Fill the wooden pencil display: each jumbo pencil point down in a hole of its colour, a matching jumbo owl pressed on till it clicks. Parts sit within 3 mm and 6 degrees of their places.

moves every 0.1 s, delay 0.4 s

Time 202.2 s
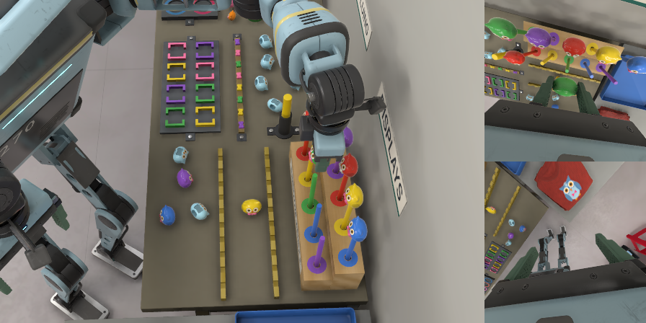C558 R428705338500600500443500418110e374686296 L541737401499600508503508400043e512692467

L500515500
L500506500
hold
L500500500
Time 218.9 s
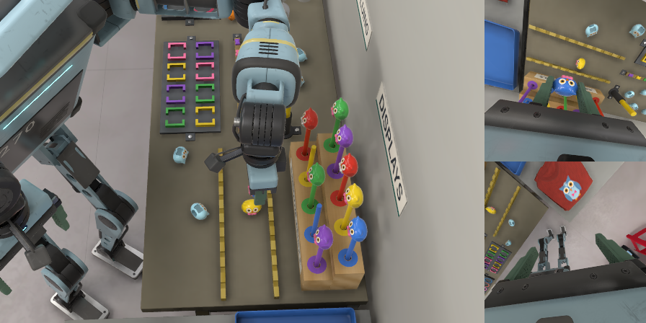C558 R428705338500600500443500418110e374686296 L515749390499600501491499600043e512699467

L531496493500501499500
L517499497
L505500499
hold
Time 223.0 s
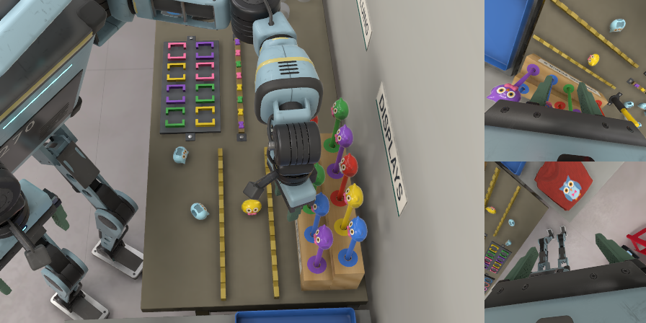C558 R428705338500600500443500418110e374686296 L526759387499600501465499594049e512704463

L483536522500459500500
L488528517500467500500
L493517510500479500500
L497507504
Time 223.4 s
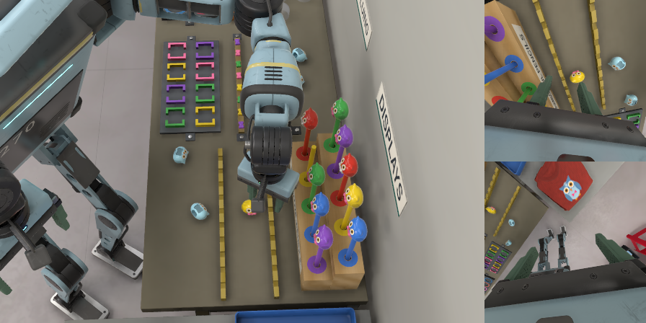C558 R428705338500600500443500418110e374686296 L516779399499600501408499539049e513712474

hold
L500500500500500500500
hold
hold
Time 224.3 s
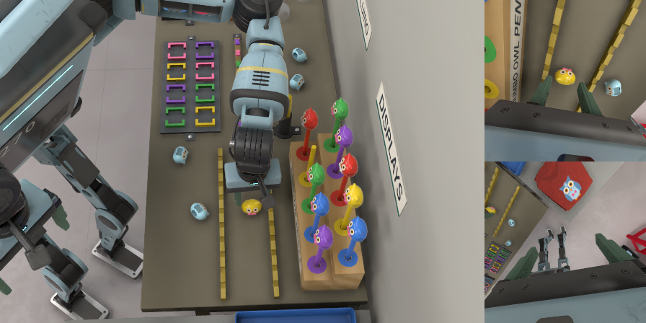C558 R428705338500600500443500418110e374686296 L510791407499600501401499489049e513718481

L500507500500500500491
L500502500
hold
hold
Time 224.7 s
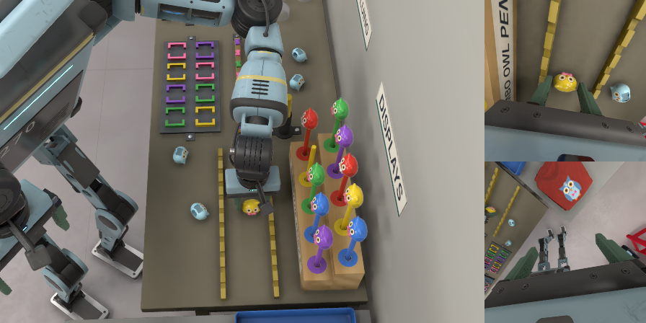C558 R428705338500600500443500418110e374686296 L510798407499600501400499492049e513722480

hold
L500493500
L500481500
L501467500500509500500
L503457502500522500500
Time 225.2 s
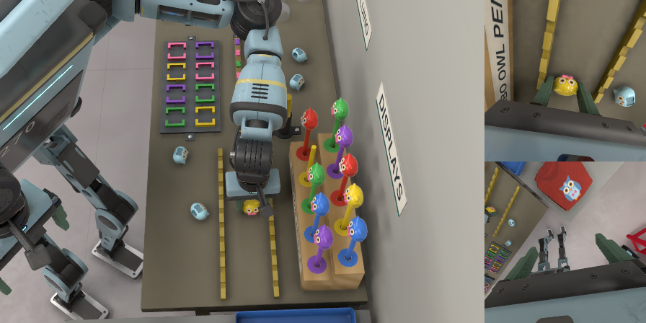C558 R428705338500600500443500418110e374686296 L510801407499600501400499492043e512722480

L508453503500529500500e502474507
L513454505500532500500e501473507
L517455506501532500500
L519456507501532500500
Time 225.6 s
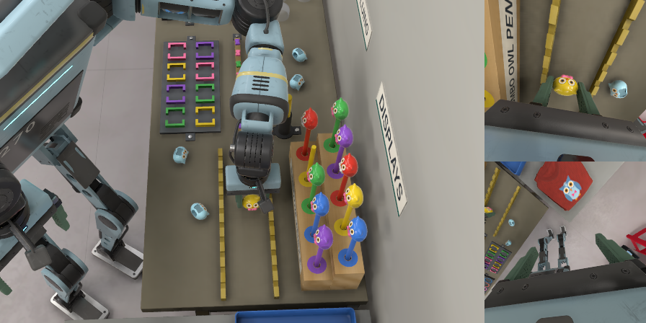C558 R428705338500600500443500418110e374686296 L510793407500600501400500498043e513719481

L521456507500532500500
L521456507500533500500
L520456506500533500500
L521456507500532500500
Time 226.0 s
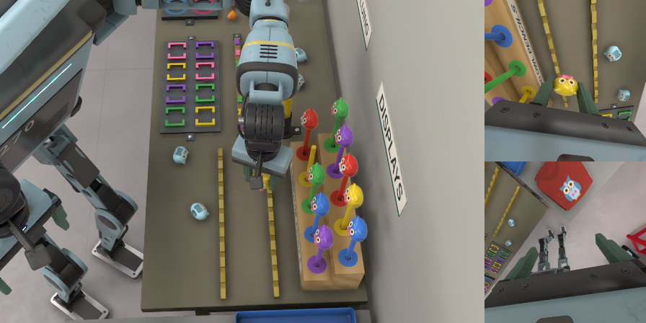C558 R428705338500600500443500418110e374686296 L516772409500600501410499544043e514708485

L526461509501532500500
L532468511501533500500
L532479510500529500500
L528490509500522499500
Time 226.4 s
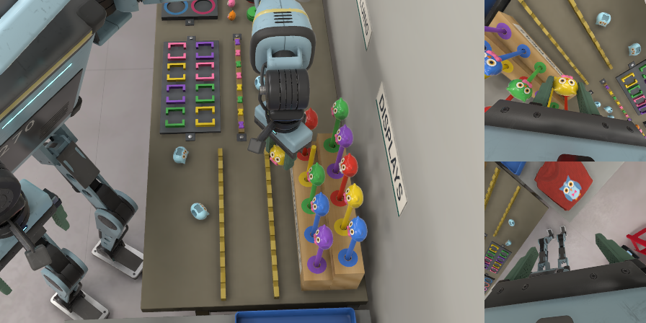C558 R428705338500600500443500418110e374686296 L524755412500600501437499578043e513700488

L518496506500513499500
L507499502500505500500
L501500500
hold
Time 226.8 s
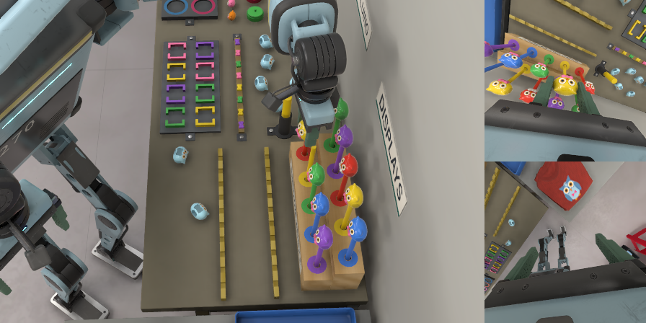C558 R428705338500600500443500418110e374686296 L538738416499600501485499599043e513695487

hold
L499508500500501500500
L498520500500502500490e500505505
L498529500
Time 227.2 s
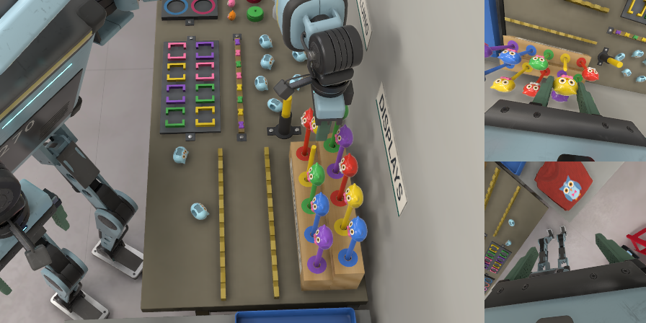C558 R428705338500600500443500418110e374686296 L542737418499600501497499600043e513695487

L499533500
L500528500
L500519500
L499510500
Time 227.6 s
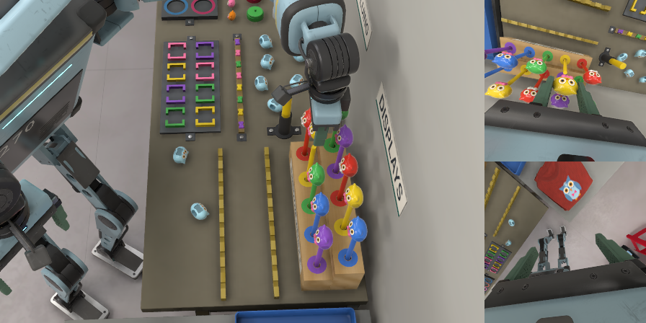C558 R428705338500600500443500418110e374686296 L542741418499600501498499600043e513696488

hold
hold
L501501499
L501506499
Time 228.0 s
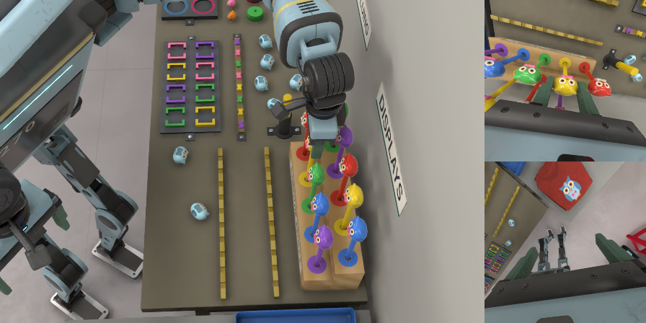C558 R428705338500600500443500418110e374686296 L542754418499600501499499600043e513701489

L500512500
L499514501
L499517501
L500519501
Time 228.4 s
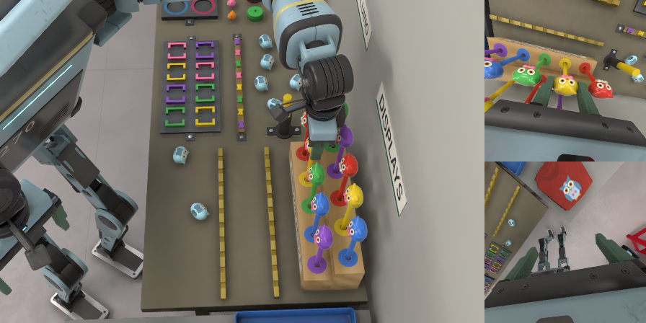C558 R428705338500600500443500418110e374686296 L542754418499600501498499600043e513702489

hold
hold
hold
L501507502
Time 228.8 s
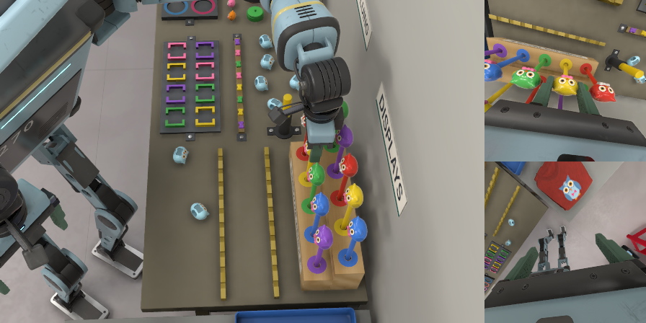C558 R428705338500600500443500418110e374686296 L541756417500600500499500600043e513703489

L500499502
L500498500500500502500
L499499500500500502512
L498499500
hold
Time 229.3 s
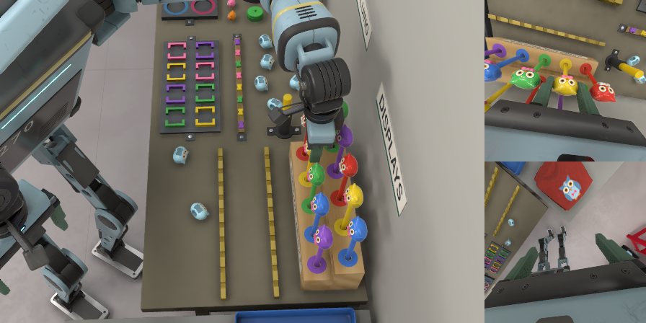C558 R428705338500600500443500418110e374687296 L541756418500600500499500600043e513703489

hold
L500498500
L500486500
L499472500500500500515
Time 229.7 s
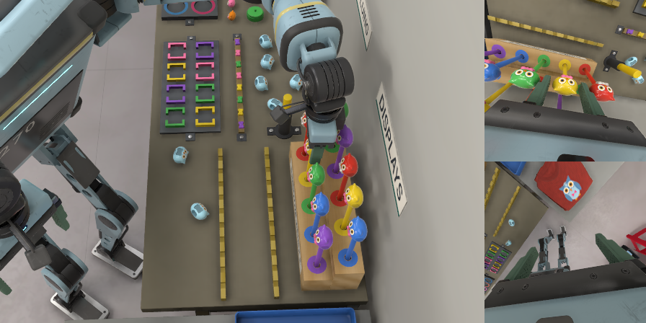C558 R428705338500600500443500418110e374686296 L541756418498600501499499600055e513703489

L496459500
L492452500e498476497
L484450500
L477455500
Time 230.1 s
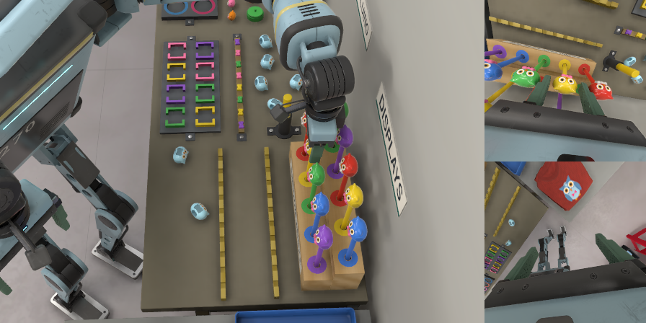C558 R429705338500600500443500418110e374686296 L541753418498600501498499600055e513702488

L476466500
L479477500
L487489500
hold
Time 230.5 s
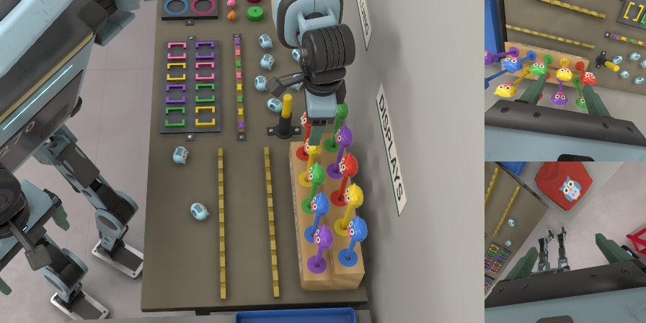C558 R428705338500600500443500418110e374686296 L537733418498600501499499600070e512692488

hold
hold
L508502487500500498485
L516505474500500494500
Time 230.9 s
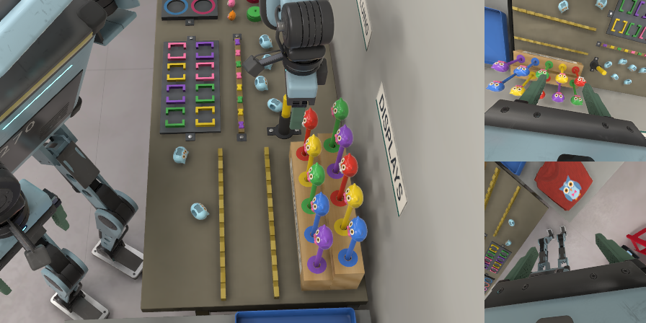C558 R428705338500600500443500418110e374686296 L529722418498600501499499600070e511688489

L522508462500500491500
L526509456500500490500
L527508453500500489500
L528508452500500488500
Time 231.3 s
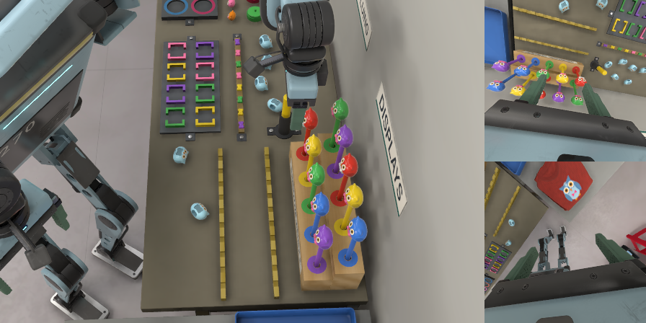C558 R428705339500600500443500418110e374686296 L530722416499600501498499600063e512688487

L528508453500499488500
L528508454500499488500
L525509457500500489500
L523509461499500490500
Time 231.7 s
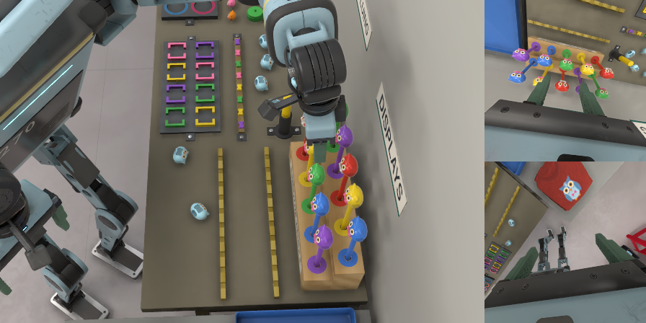C558 R428705338500600500443500418110e374686296 L541726397513599501498499600055e511687468

L519512469499500491500
L513519480500500492500
L508519489500500493500
L504510496
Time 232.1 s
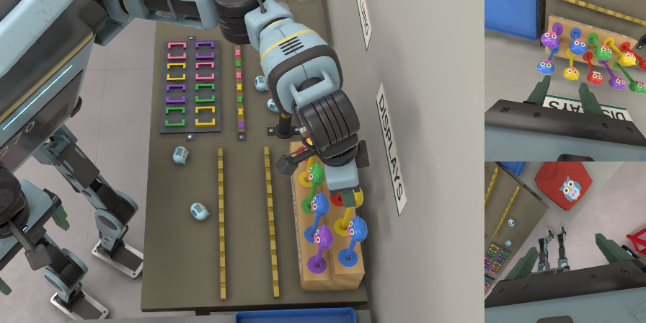C558 R428705338500600500443500418110e374686296 L552730378529596502497499600055e504689445

hold
hold
hold
L499511500
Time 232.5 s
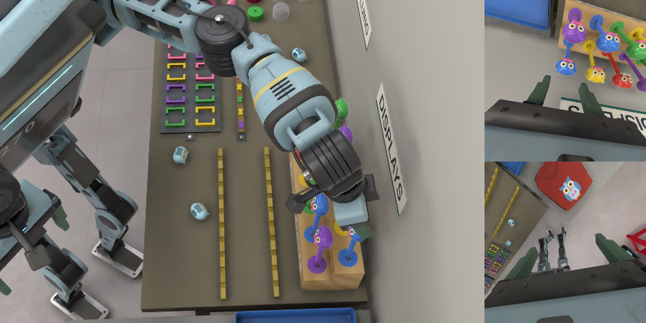C558 R428705338500600500443500418110e374686296 L558737368540592502497499600055e498693433

L498521499
L498524500
L499520500
L500513500
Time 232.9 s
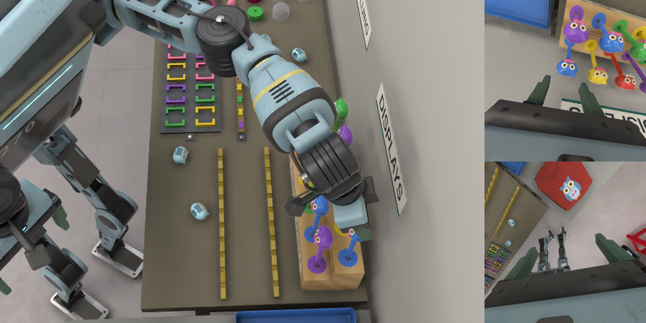C558 R428705338500600500443500418110e374686296 L559737368540591502497499600055e498694433

hold
L500501500
L500500500500500500479
hold
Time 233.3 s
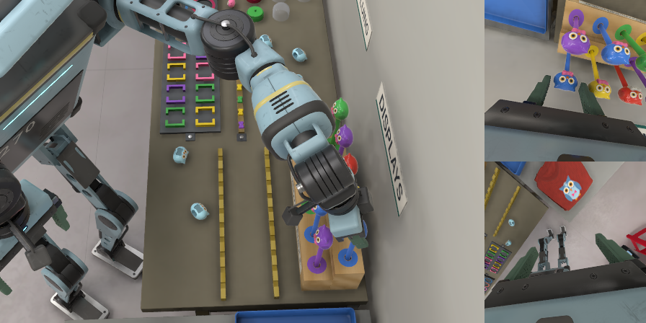C558 R428705338500600500443500418110e374686296 L558746368541591502497499600055e500698435

hold
hold
hold
hold
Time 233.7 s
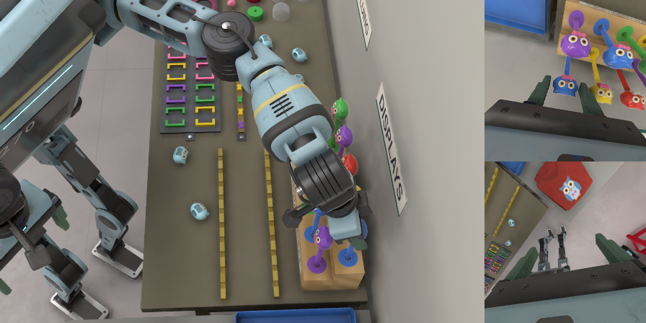C558 R428705338500600500443500418110e374686296 L558748368540591502497499600047e500699435

hold
L501498500
L502495500500500501500
L501496500500500502500
L499499500500500503500
L499502500500500503500
L499504500
